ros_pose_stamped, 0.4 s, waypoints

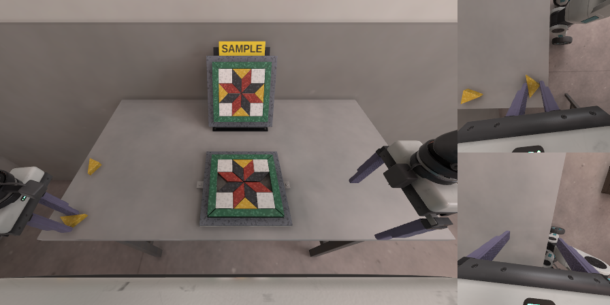R 300 -340 86, 0 0 -100, -100 0 0, 128. L 282 427 23, 0 0 -100, -99 -12 0, 32. Base. Head 0 53. Camera 145 0 500, 61 0 -79, 0 -100 0
right_pose: {position: {x: 0.2997, y: -0.3402, z: 0.0864}, orientation: {x: 0.706, y: -0.709, z: -0.001, w: 0.001}}
right_gripper: {position: 0.1279}
left_pose: {position: {x: 0.2820, y: 0.4270, z: 0.0228}, orientation: {x: -0.748, y: 0.664, z: 0.000, w: 0.003}}
left_gripper: {position: 0.0319}
base: {forward: 0.0000, left: 0.0000, turn_left: 0.000}
head: {pan: -0.001, tilt: 0.918}

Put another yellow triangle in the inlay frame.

right_pose: {position: {x: 0.2996, y: -0.3402, z: 0.0865}, orientation: {x: 0.706, y: -0.708, z: -0.001, w: 0.001}}
right_gripper: {position: 0.1280}
left_pose: {position: {x: 0.2820, y: 0.4270, z: 0.0328}, orientation: {x: -0.748, y: 0.664, z: 0.000, w: 0.002}}
left_gripper: {position: 0.0219}
head: {pan: -0.002, tilt: 0.916}
